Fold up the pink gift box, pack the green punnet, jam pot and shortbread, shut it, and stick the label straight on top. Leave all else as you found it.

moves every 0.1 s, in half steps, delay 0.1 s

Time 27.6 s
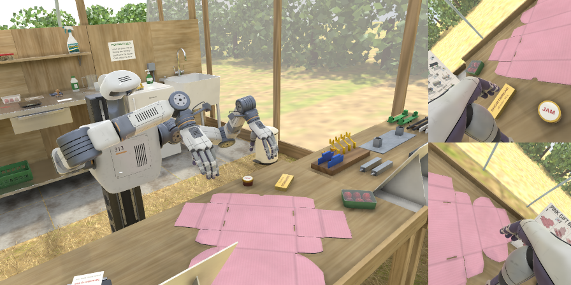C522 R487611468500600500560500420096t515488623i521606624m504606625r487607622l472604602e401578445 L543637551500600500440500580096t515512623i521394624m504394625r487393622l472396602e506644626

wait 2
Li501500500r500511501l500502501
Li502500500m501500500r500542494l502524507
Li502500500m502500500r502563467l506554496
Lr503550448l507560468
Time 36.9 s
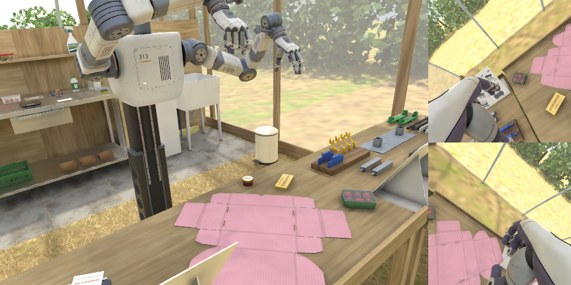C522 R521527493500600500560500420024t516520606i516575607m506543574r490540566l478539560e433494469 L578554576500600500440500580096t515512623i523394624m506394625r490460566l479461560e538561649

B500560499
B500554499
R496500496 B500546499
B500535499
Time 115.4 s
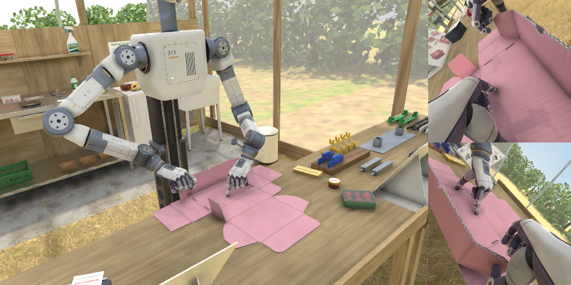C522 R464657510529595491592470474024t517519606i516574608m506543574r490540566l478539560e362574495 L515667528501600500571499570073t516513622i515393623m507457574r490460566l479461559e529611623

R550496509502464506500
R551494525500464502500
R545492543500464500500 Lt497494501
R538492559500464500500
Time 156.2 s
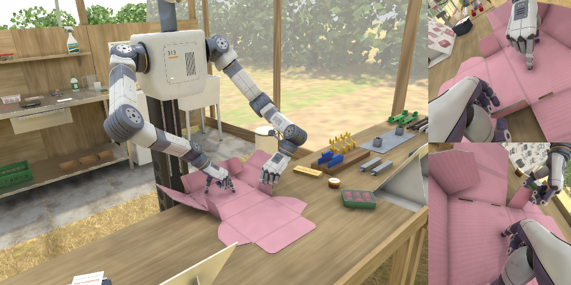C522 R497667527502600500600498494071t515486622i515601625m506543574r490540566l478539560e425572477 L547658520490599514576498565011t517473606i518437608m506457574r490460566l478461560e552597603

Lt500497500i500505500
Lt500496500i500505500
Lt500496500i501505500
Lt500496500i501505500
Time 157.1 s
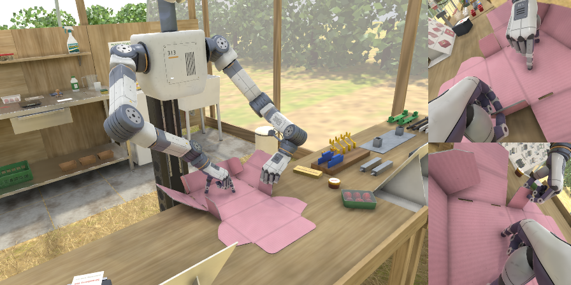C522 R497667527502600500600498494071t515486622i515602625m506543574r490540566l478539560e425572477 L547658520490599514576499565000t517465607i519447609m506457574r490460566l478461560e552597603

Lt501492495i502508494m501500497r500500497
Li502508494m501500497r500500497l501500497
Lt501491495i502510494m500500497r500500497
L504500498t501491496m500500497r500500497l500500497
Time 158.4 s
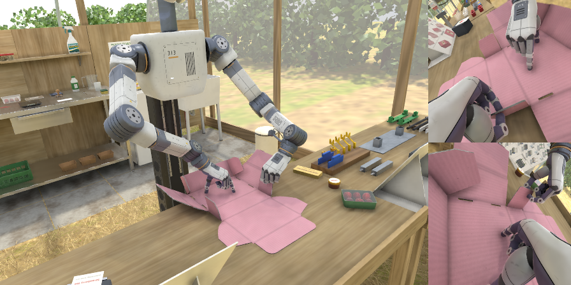C522 R497667526502600500600498494071t515486622i515602625m506543574r490540566l478539560e425572477 L547658520490599514576499565000t517464606i519448608m507456563r490459557l478459552e552597603

Rt498506501
Lm500499500r500498499
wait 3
L490486514492498494500
L475472535482498486500
Rt498507501 L461472551475500481500
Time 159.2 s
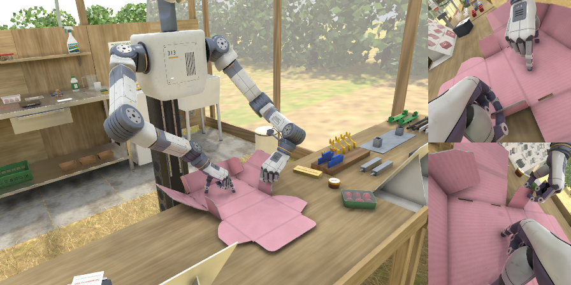C522 R497667526502600500600498494072t515486622i516601625m506543574r490540566l478539560e425572477 L545656521493599510576499565000t517464606i519448608m507455563r490457556l478458551e552598605

L457482555471500481500
L457490551471500481500
Ri500491502 L461498545469500479500
Ri498491501 L461506541471502479500
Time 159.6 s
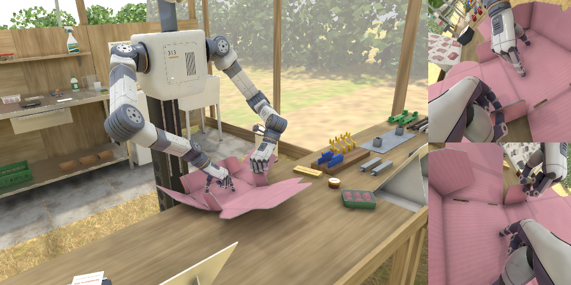C522 R497667528502600501600498496069t514487622i519600626m506543574r490540566l478539560e426572477 L538652530507599490576501565000t517463606i519449608m507455563r490457556l478458551e550599626

Ri497491501 L465514541471502479500
L469520537471500481500
Rt500505501i498491502 L475526533469500479500
Ri497491502 L477528527471500479500
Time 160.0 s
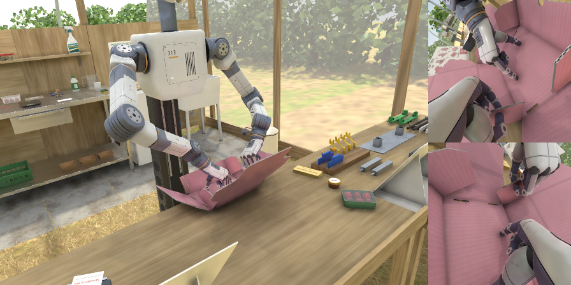C522 R497667528502600501600498496069t513488622i519600625m506543574r490540566l478539560e426572477 L532653537522593470576504565000t516463606i519449607m507455563r490457556l478458551e545598643

R494516488 L481532525471500479500e456500559
R494480490498504502500t501504501e500482490 L485528518471500479500e457498551
R496438492498506502500t501504501i496490502e499458478 L490526512469500479500e463496541
R500404500t501500501i497499500e501440472 L496520506469500479500e473494531
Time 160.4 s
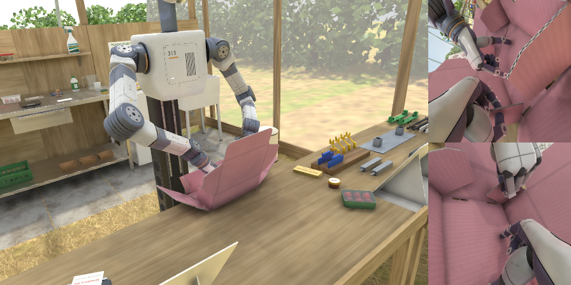C522 R496664527501600500600499495062t514491623i516594627m506543574r490540566l478539560e426571476 L529656540535580452577505564000t517464605i519449607m507454562r490457556l478458551e537598655

R496400508500498500500t501497501i500510498e501438472 L500518504471500479500e481496521
R487426526500484502500t501496500i501513497 L502514502482500486500e490498510
R477456543500470502500 L502510498
R471472553500464502500t500499500e498486494 L502508498
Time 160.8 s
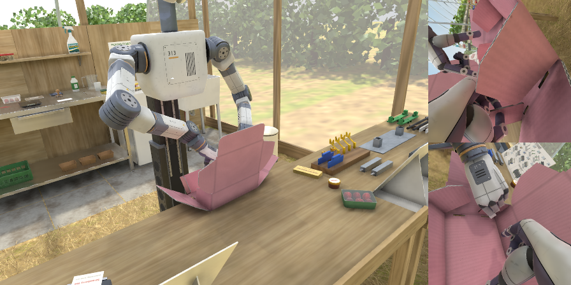C522 R494647530500600500600500500070t515488623i515603625m506543574r490540566l478539560e426560471 L529657541543567440577507563000t517464606i519450607m507454562r490457556l478458551e533597660

R469476555500462500500e496494498
R468484561500462500500e506496500
R466494563500460500500i500501500e518498504
R464502569502460502500e512514508
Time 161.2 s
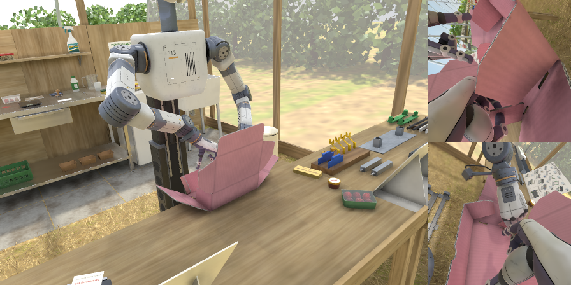C522 R488643542501600499596500527072t515488623i515605624m506543574r490540566l478539560e427557470 L529657540543567440577507563000t517464606i519450607m507454562r490457556l478458551e533597660

R464506567502462502500e510522510
R464512565500466500500e512530514
R468524557500470500500e506540518
R477550543500482500500
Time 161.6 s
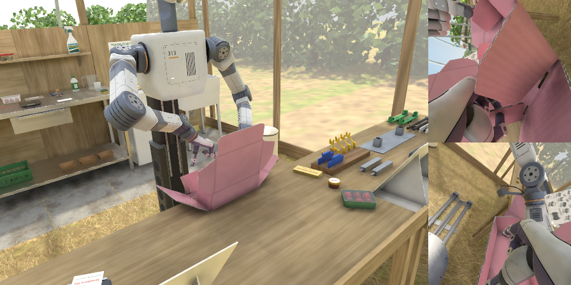C522 R480644555500600500586500550071t515488623i515604624m506543574r490540566l478539560e429561472 L529657540543567440577507563000t517464606i519450607m507454562r490457556l478458551e532597660

R487570522
R506554492
R523522465
R537502449
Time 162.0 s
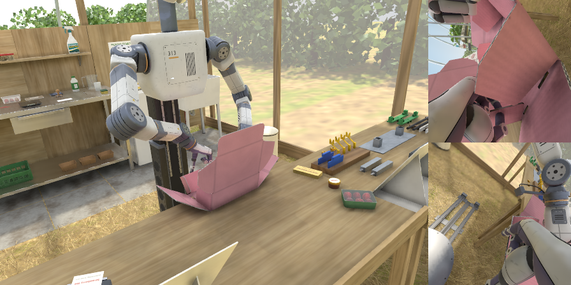C522 R479655558500600500583500555071t515488623i515604624m506543574r490540566l478539560e428571476 L529657540543567440577507563000t517464606i519450607m507454562r490457556l478458551e533597660

R537498449
R531494455
R525492465i499502499
R515494480
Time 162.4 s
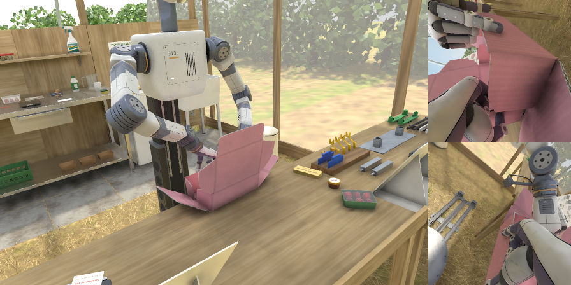C522 R485654549500600500583500555071t515488623i516604624m506543574r490540566l478539560e430564473 L529657540543567440577507563000t517464606i519450607m507454562r490457556l478458551e533597660

R508496492500500500500
Ri498505498
R502500500500500500500i498506497
Ri498507497
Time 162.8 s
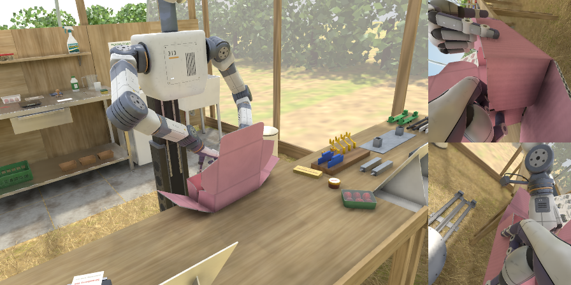C522 R486653547500600500583500555070t515488623i516603625m506543574r490540566l478539560e431561473 L529657540543567440577507563000t517464606i519450608m507455563r490457556l478458551e533597660

hold
Ri497507497 L498504502494502494500
Ri497507497 L498504502482500486500
Ri497507497 L498506502471500479500
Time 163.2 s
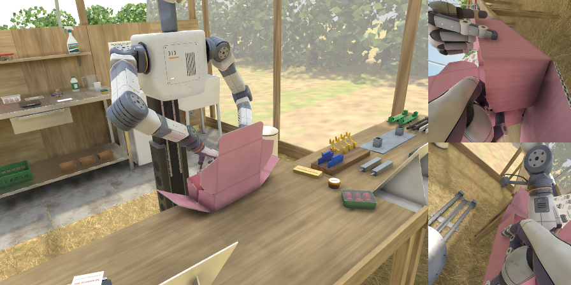C522 R486653547500600500583500556071t515488623i516605624m506543574r490540566l478539560e431561473 L529657540545564438578507562000t517464606i519450608m507455563r490457556l478458551e533597660

L496506504467500477500
R478490499e482492492 L496504502473500481500
R440474496i498502499e442488484 L498502502486500490500t502491495i502507495
R406462493502504496500i499499500e381496483
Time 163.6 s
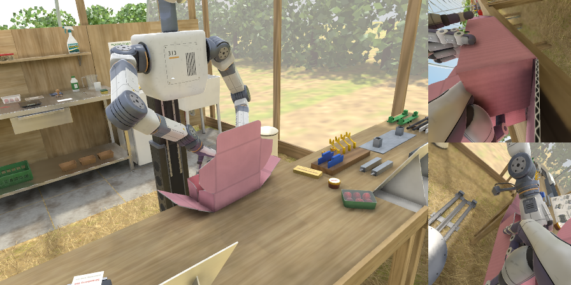C522 R484652547500600500583500556074t515488623i514610622m506543574r490540566l478539560e430561472 L530657540552545428578508561000t518464606i519450607m507455563r490457556l478458551e531597661

R390462493506506492500i502496502e330508495
R388466487508508490500i502496502e310502513
R393470483508508488500e303486529
R401474467508510486500e303464549
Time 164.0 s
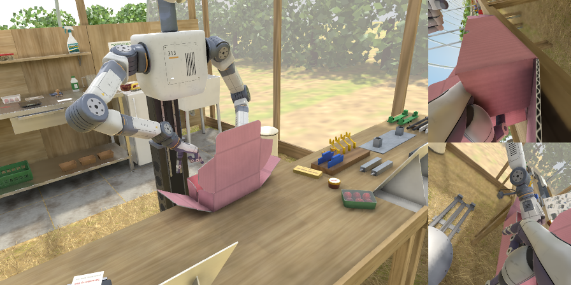C522 R463644544506600503585493552072t515488623i515607623m506543574r490540566l478539560e400560471 L529657540552545427579508561000t518464606i519450607m507455563r490457556l478458551e531597661

R406480447508514484500e312442565
R420486438508516484500e348436568
R439490450506512486500 Lt502489495i502508495
R455494463506508490500
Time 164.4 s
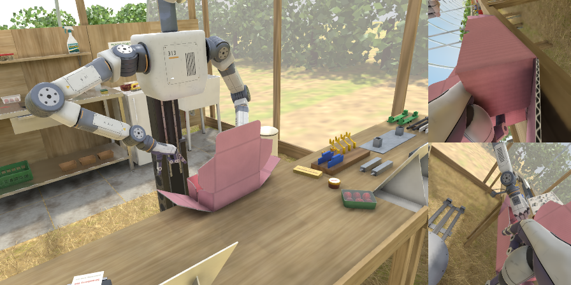C522 R446640535517598507588481543072t515488623i515606624m506543574r490540566l478539560e364550482 L529657540552545427579508561000t518464606i519450607m507455563r490457556l478458551e531597661

R463494469504508492500
R463494467504508492500
R459494467504508492500
R457494465504508492500
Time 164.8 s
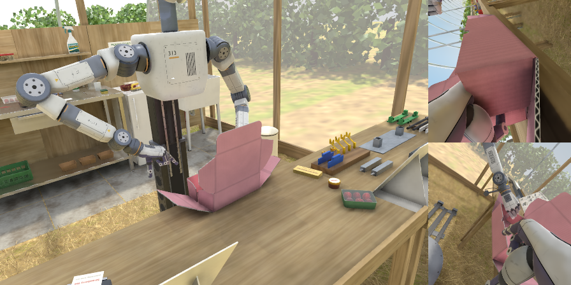C522 R438639528524597509589474538072t515488623i515606624m506543574r490540566l478539560e350544492 L529657540552545427579508561000t518463607i519450608m507455563r490457556l478458551e531597661

R459492465504508490500
R461492463504508490500
R449492451506512486500
R430488440508514484500
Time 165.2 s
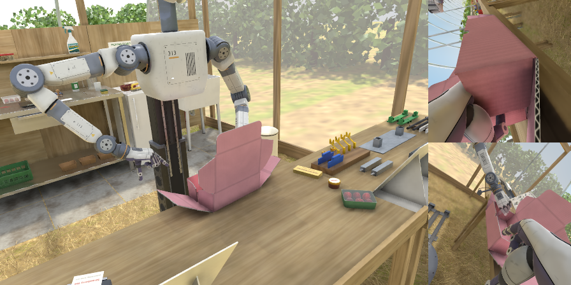C522 R430637521531594510589467532072t515488623i515606624m506543574r490540566l478539560e345537497 L529657540552545427579508561000t518463607i519450608m507455563r490457556l478458551e531597661

R441490450506512486500
R469494475
hold
hold
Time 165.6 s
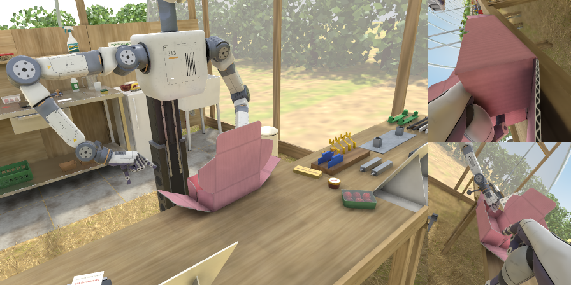C522 R421635513539591511588459525072t515488623i515606624m506543574r490540566l478539560e343530499 L529657540552545427579508561000t518463607i519450608m507455563r490457556l478458551e531597661

hold
hold
hold
R500500502 Lt501489493
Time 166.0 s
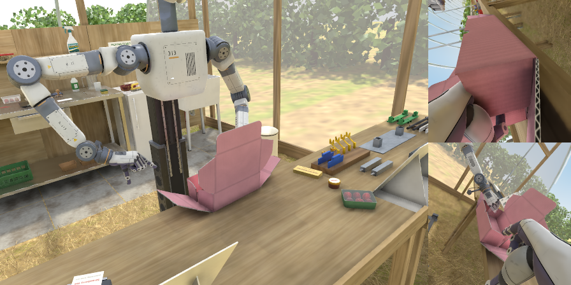C522 R421635513539591511588459525072t515488623i515606624m506543574r490540566l478539560e343530499 L529657540552545427579508561000t518463607i519450608m507455563r490457556l478458551e531597661

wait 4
Ri501500500m500500506r500500502
R500500502i503500500m499508527r499500518l501497508
Ri505500500m498534545r498514543l500503531
Ri505502500m498555541r496550552l496531547
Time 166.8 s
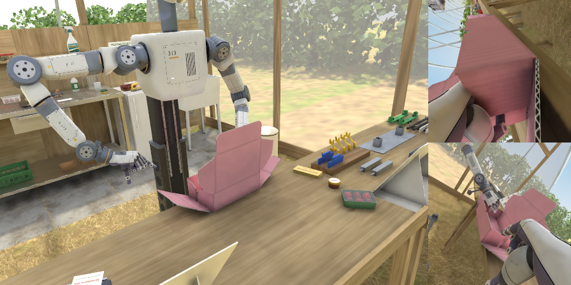C522 R421635513539591511588459525071t515488623i516604624m506544585r490539572l479538562e343530499 L529657540552545428579508561000t518463607i519450608m507455563r490457556l478458551e531597661

Rm499548521r498564534l493563533
Rm500530505r500544511l494555512
Rm500514500r501519499l497530496
Rr500509498l500511496
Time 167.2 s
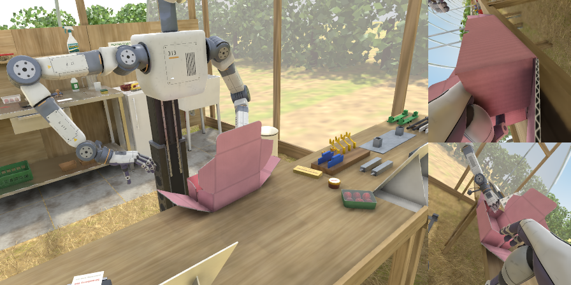C522 R421635513539591511588459525096t515488623i521605625m504600626r487598623l473592608e343530499 L529657540552545428579508561000t518463607i519450608m507455563r490457556l478458551e531597661

R500502494t500508502i500491501m500491500r500495499l500490504 L498504502t502486491i503511492
R499506478504496496500t500512502i500488501m500489500r500490499l499488504 L496508504502500500500t503481487i504516488
R499510464508492492500t500515501i500487500m500489500r500489500l499489503 L496510506504500504500
R497512456512490492500t500511500i500490500m500489500r500488500l500488500 L494512506506502506500t503480487
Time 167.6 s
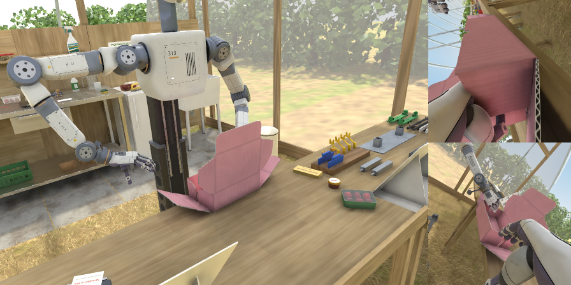C522 R421636512540591512587458525087t515495625i521596626m504597626r488596622l473590609e343531499 L529657540552546428578508562000t518463607i519450608m507455563r490457556l478458551e530597661

R497512456512490492500t500509500i500489500m500489500r500488500l500490500 L494512506506502504500i504517487
R497512456510490492500t500510500i500489500m500488500r500488500l500489500 L496510504504500502500
R499512456510488492500t500510500i500489500m500488500r500488500l500496500
R497512456510490492500t500508500i500488500m500487500r500489500l500497500
